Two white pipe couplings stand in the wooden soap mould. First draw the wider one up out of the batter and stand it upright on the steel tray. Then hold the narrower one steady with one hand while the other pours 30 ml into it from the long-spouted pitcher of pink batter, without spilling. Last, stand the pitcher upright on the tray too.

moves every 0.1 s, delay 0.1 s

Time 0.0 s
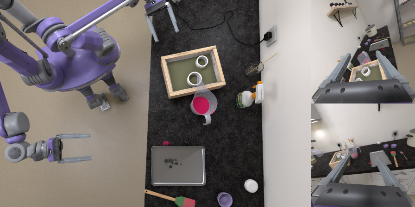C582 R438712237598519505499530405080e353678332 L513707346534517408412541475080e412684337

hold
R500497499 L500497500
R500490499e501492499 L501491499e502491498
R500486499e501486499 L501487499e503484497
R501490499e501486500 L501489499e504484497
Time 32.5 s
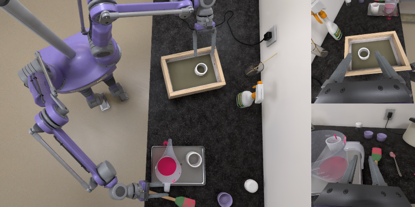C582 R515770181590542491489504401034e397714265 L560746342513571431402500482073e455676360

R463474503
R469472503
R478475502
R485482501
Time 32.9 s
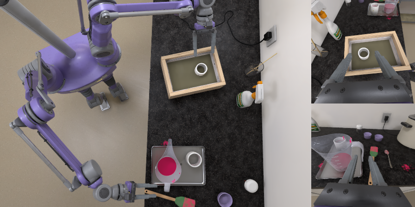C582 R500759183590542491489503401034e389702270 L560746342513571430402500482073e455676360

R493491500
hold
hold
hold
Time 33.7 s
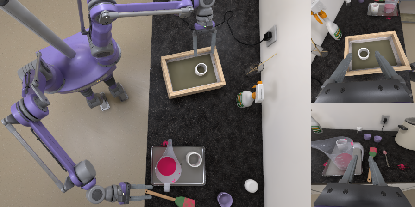C582 R496755183590542491489504401034e386698271 L560746342513571431402500482073e455676360

hold
hold
hold
hold
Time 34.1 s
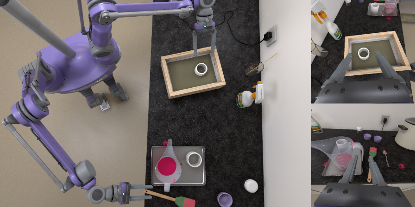C582 R496755183590542491489504401034e386698271 L560746342513571431402500482073e455676360

hold
hold
hold
hold
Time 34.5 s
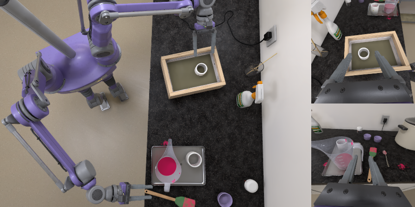C582 R497755183590542491489504401034e386698271 L560746342513571431402500482073e455676360

hold
hold
hold
hold
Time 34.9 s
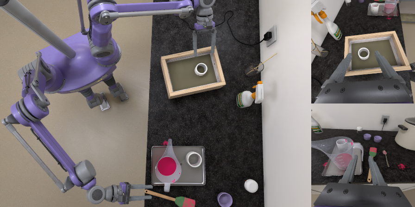C582 R496755183590542491489504401034e386698271 L560746342513571431402500482073e455676360

done
